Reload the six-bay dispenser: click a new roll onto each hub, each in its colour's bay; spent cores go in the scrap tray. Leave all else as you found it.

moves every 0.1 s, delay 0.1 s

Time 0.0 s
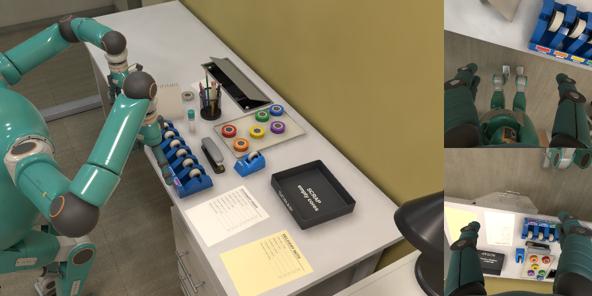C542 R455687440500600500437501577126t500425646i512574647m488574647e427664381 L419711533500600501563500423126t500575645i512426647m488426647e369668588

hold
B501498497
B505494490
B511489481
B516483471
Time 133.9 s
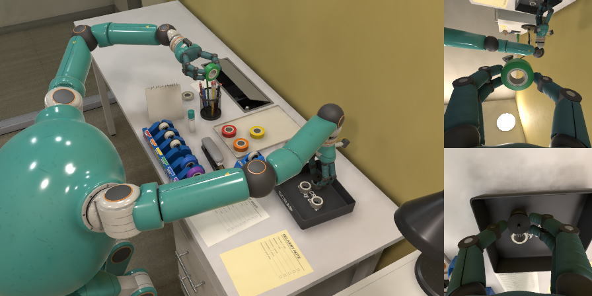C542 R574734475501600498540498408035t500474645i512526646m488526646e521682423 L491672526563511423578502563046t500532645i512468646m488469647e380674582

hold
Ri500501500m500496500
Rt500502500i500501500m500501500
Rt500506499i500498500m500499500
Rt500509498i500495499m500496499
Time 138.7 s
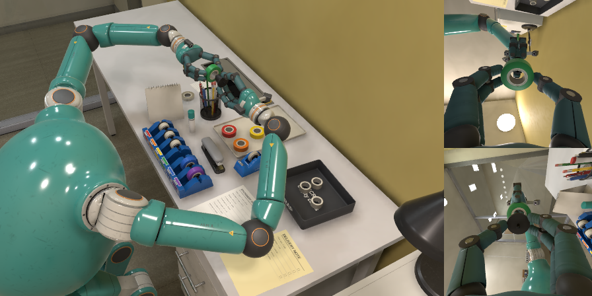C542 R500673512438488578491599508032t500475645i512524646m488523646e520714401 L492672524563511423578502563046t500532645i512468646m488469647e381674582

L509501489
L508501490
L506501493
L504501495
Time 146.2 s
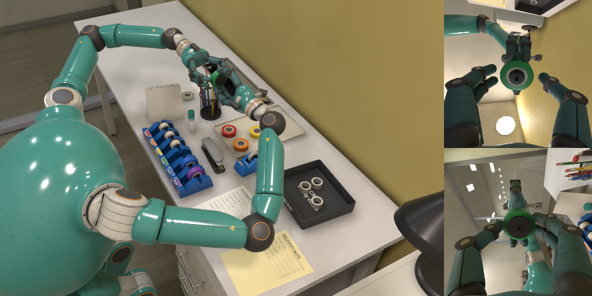C542 R497672516438492578493600505046t500469645i512531646m488532646e521711404 L497672518562514423578502563070t500544646i512457646m488457647e388673581

R499495500481500484500 L500496498519501516500
R500495500480500483500 L501496498522501519500
R500496500482500486500 L502496498525500520500e526458479
R500497501488500490500 L502497498526500520500
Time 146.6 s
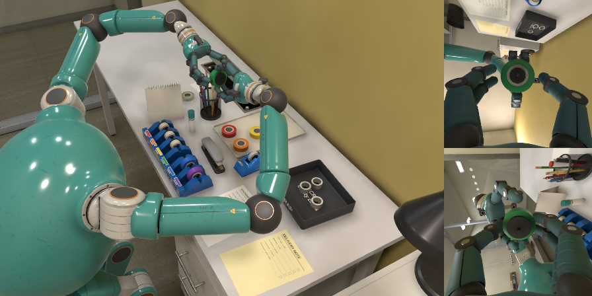C542 R497672516439525575515597480046t500469645i512531646m488532646e524691405 L497672518554547430578502562070t500544646i512457646m488457647e394660577

R500498500494500495500 L502496498525501520500
L502497497524501520500e540476471
L502497497520500516500t500496500i500503500m500502500e537487475
L501498498514500511500t500484498i500512499m500512499e527496483
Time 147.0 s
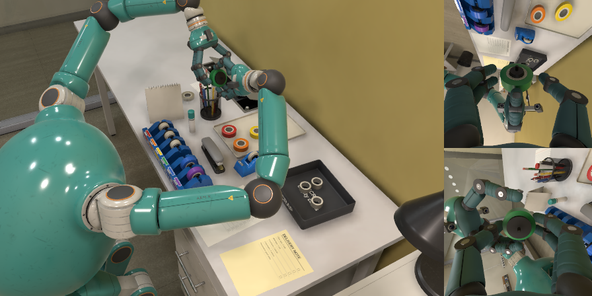C542 R497671516442540572524592468046t500469645i512531646m488532646e523683408 L497671518534583456578502562070t500544646i512457646m488457647e409645565

L500499499507500506500t500496500i500504500m500503500
L500501499503500503500t500483497i500514499m500514498
Lt500506501i500497501m500497500
L500500500m500496500
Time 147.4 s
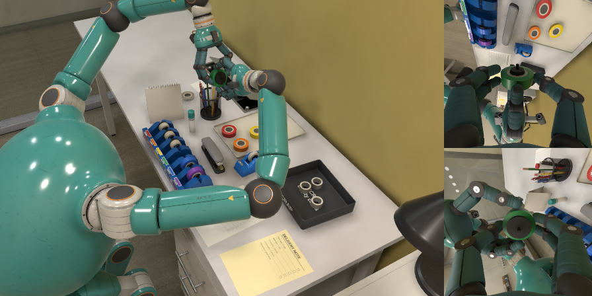C542 R497671516442539572524592468046t500469645i512531646m488532646e523683408 L497671517524592468578502563052t500534645i512465646m488464647e416644560

Lt500509500i500493500m500494500
Lt500505500i500496500m500497500
Lt500502500i500499500
hold
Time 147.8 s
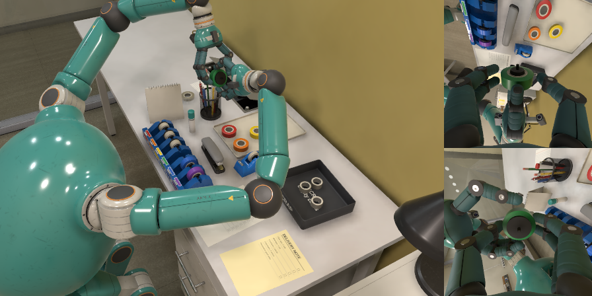C542 R497671516442539572524592469046t500469645i512531646m488532646e523683408 L497671517524592468578502563064t500541645i512460647m488460646e417643560

Lt500499500
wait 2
L500499499500500501500t500492500i500508500m500508500
L500499498501499501500t500495500i500505500m500505500
L501499498501499501500t500495500i500505500m500505500
R500500500 Lt500495500i500505500m500505500
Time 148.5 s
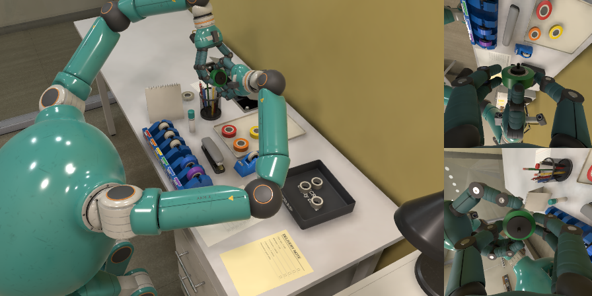C542 R497671516442539572524592469046t500469645i512531646m488532646e523683408 L497670517523592469577502564053t500536645i512465647m488465646e417643559

Li500505500m500505500
Lt500499500i500500499m500505500
Lt500497499i500503499m500502499
Lt500491498i500507499m500505499
Lt500486497i500511498m500509498
Lt500486497i500511498m500510498
Lt500486497i500512498m500510498
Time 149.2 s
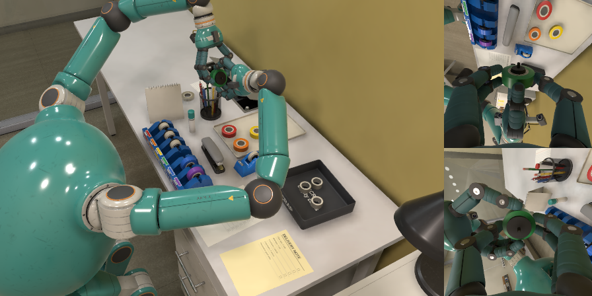C542 R497671516442539572524592469046t500469645i512531646m488532646e523683408 L497670517523592469577502564048t500533645i512467647m488468646e417643559

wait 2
Rt500511497i500491498m500490498
Rt500501500i500499500m500499500
Rt500499500i500502500m500502500
Rt500498500i500503500m500503500
Rt500497500i500504500m500504500
Rt500495500i500505500m500505500
Rt500495500m500503500
Ri500502500
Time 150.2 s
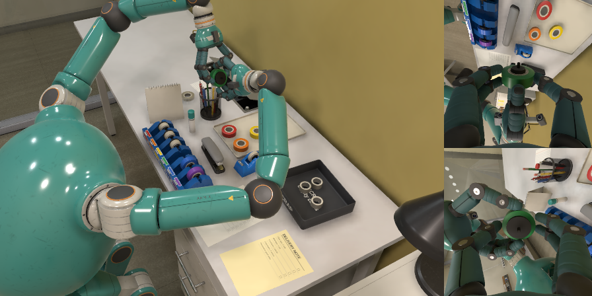C542 R497671516442539572524592469057t500463645i512537646m488537647e523683408 L497670517523592469577502564048t500533645i512467647m488468646e417643559

hold
hold
R502499498 L499501501
R505497494 L497502503
R510494488t500505500i500495500m500495500 L494505504502505498500
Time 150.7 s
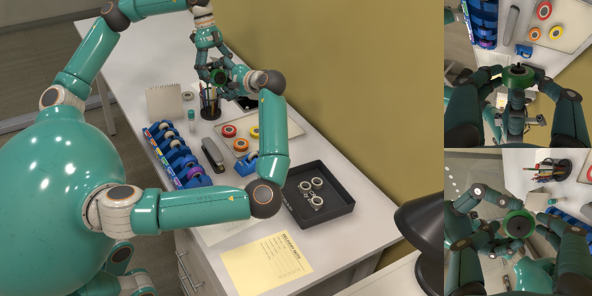C542 R498671515442539572524592469060t500461645i512538646m488538647e523683408 L497671517523592469577502564048t500533645i512467647m488468646e417643559

R516492480499500500500 L491509503505512496500
R517492479t500505500i500495500m500495500 L490514499508521494500
R512495485500499500500i500498500 L489518494511530491500
R506498492t500510498i500492499m500492499 L489520492513535490500
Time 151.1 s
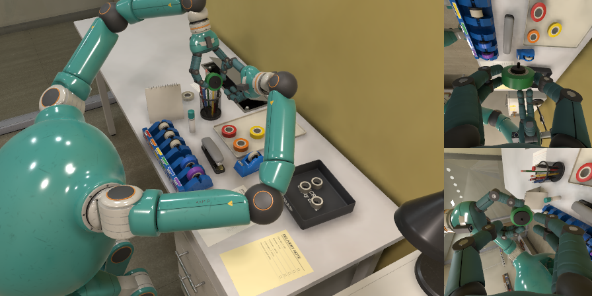C542 R504668508442540571524592468051t500466645i512533647m488533647e523682403 L493675518523593472590491543048t500533645i512467647m488468646e415645562

Rt500504500i500497500m500497500 L488520491514537490500
Rt500499500i500501500m500501500 L488520491514538491500
R500500500i500503500 L488519491514539492500e498505504
Ri500502500m500502500 L489519491514539492500
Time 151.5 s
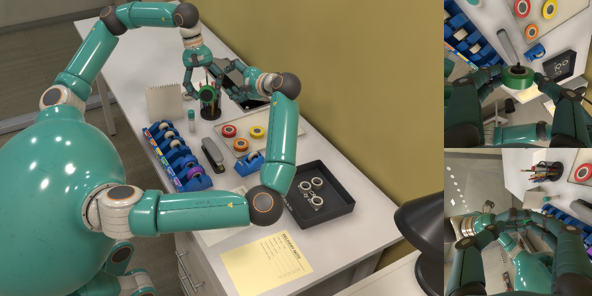C542 R505668506442540571524592468044t500469645i512531646m488530646e523682402 L488685514522595479595474485048t500533645i512467647m488468646e414649565

Rm500501500 L489519490514539493500
L488519491514538494500
L488519491514539495500
L488519491514539496500e504504500
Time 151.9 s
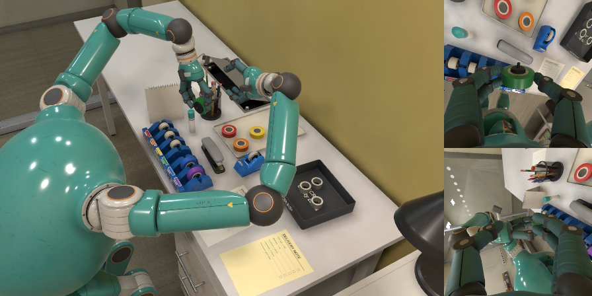C542 R505668507442540571524592468048t500467645i512532646m488532646e523682402 L483693510522597487566475429048t500533645i512467647m488468646e414652566

L489519491514539496500
L489518491513539497500
L488518491513539499500
L488518491514539499500
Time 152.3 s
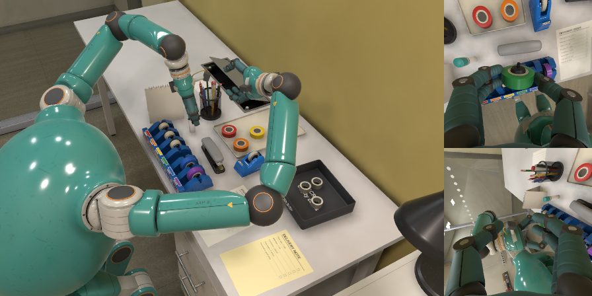C542 R505667507442540571524592468048t500467645i512532646m488532646e523682402 L478701506521598495513492401048t500533645i512467647m488468646e417655567

L488518491514539500500e509503496
L488518490513540501500e509502495
Re500496499 L488517491513539501500e509502495
L488517491513538502500
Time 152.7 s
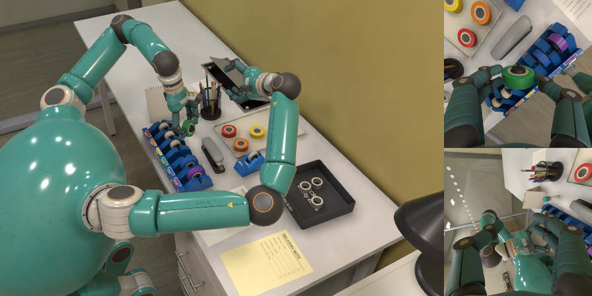C542 R505668507442540571524592468048t500467645i512532646m488532646e523682402 L472709502520598503455512412048t500533645i512467647m488468646e421657565

L488518491513538503500
L490520493511532503500
L493522495507523502500
L496521497504513502500
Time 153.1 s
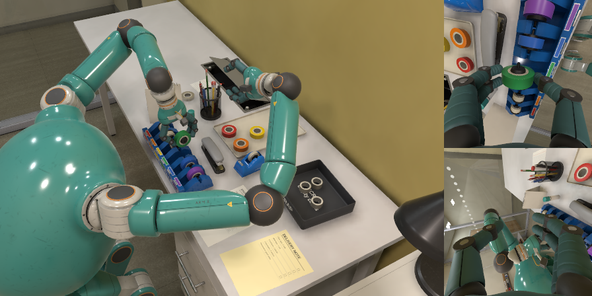C542 R505668506442540571524592468048t500467645i512532646m488532646e523681401 L468718499520597510417522449048t500533645i512467647m488468646e426659563

L498516499502505501500
L500509499
L500504499
hold
